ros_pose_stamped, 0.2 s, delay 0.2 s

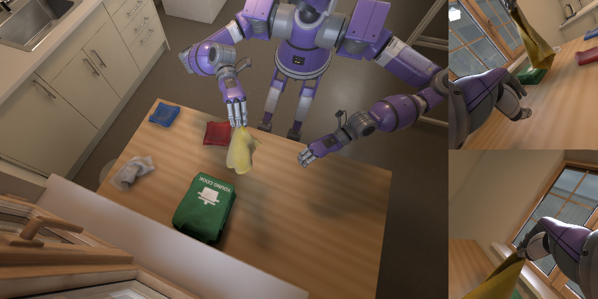R 552 -73 1212, 53 37 -76, 63 43 64, 0, tips 15 41 125, 22 51 126, 3 51 126, -13 47 122. L 484 157 983, 28 -25 -93, -69 63 -37, 30, tips 15 -24 124, 21 -69 126, 4 -69 125, -12 -70 121. Base. Camera 908 73 1816, -37 -24 -90, -39 92 -8
right_pose: {position: {x: 0.5522, y: -0.0730, z: 1.2118}, orientation: {x: 0.438, y: 0.831, z: 0.304, w: 0.158}}
right_gripper: {position: 0.0000}
right_thumb: {thumb_x: 0.0149, thumb_y: 0.0413, thumb_z: 0.1249}
right_index: {index_x: 0.0221, index_y: 0.0514, index_z: 0.1260}
right_middle: {middle_x: 0.0030, middle_y: 0.0505, middle_z: 0.1257}
right_ring: {ring_x: -0.0128, ring_y: 0.0472, ring_z: 0.1220}
left_pose: {position: {x: 0.4844, y: 0.1575, z: 0.9826}, orientation: {x: -0.396, y: 0.898, z: -0.173, w: 0.077}}
left_gripper: {position: 0.0300}
left_thumb: {thumb_x: 0.0147, thumb_y: -0.0242, thumb_z: 0.1242}
left_index: {index_x: 0.0209, index_y: -0.0693, index_z: 0.1256}
left_middle: {middle_x: 0.0039, middle_y: -0.0691, middle_z: 0.1253}
left_ring: {ring_x: -0.0124, ring_y: -0.0700, ring_z: 0.1214}
base: {forward: 0.0000, left: 0.0000, turn_left: 0.000}

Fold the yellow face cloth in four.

right_pose: {position: {x: 0.5523, y: -0.0730, z: 1.2119}, orientation: {x: 0.437, y: 0.831, z: 0.304, w: 0.158}}
right_thumb: {thumb_x: 0.0214, thumb_y: 0.0867, thumb_z: 0.0959}
right_index: {index_x: 0.0176, index_y: 0.0231, index_z: 0.1108}
right_middle: {middle_x: 0.0047, middle_y: 0.0364, middle_z: 0.1179}
right_ring: {ring_x: -0.0128, ring_y: 0.0471, ring_z: 0.1220}
left_pose: {position: {x: 0.4844, y: 0.1575, z: 0.9826}, orientation: {x: -0.397, y: 0.898, z: -0.173, w: 0.077}}
left_thumb: {thumb_x: 0.0145, thumb_y: -0.0238, thumb_z: 0.1242}
left_index: {index_x: 0.0209, index_y: -0.0695, index_z: 0.1256}
left_middle: {middle_x: 0.0037, middle_y: -0.0694, middle_z: 0.1258}
left_ring: {ring_x: -0.0124, ring_y: -0.0700, ring_z: 0.1215}
